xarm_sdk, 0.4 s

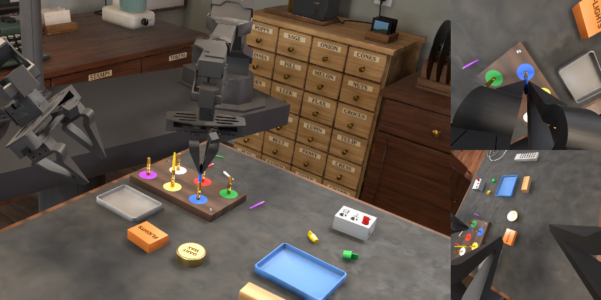R 514 -234 201, 42 49 -77, 62 -77 -15, 66. L 439 52 92, 0 -1 -100, -63 -78 1, 4. Camera 1185 -601 597, -65 63 -42, 65 75 10
right.set_servo_cartesian([513.8, -233.5, 201.4, -169.0, -38.7, 32.3])
right.set_gripper_position(850)
left.set_servo_cartesian([438.9, 51.7, 91.6, 179.5, -0.5, -38.8])
left.set_gripper_position(47)

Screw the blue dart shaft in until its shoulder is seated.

right.set_servo_cartesian([514.0, -233.5, 201.6, -169.0, -38.7, 32.3])
left.set_servo_cartesian([438.9, 51.7, 91.6, 179.3, -0.3, -17.6])
left.set_gripper_position(240)
